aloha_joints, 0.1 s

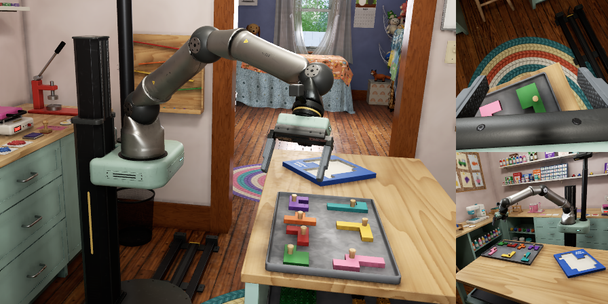R joints 35 49 0 56 -40 67 85, 550 -519 215, -17 -60 -78, -96 29 -1, 110. Torso joints 456. Base. Camera 564 -1468 524, -15 95 -28, 99 16 3
[0.615, 0.859, 0.003, 0.970, -0.694, 1.164, 1.489, 1.00, 0.456, 0.000, 0.000, 0.000]

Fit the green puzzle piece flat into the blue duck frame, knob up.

[0.587, 0.883, 0.009, 0.952, -0.752, 1.165, 1.515, 1.00, 0.457, 0.000, 0.000, 0.000]
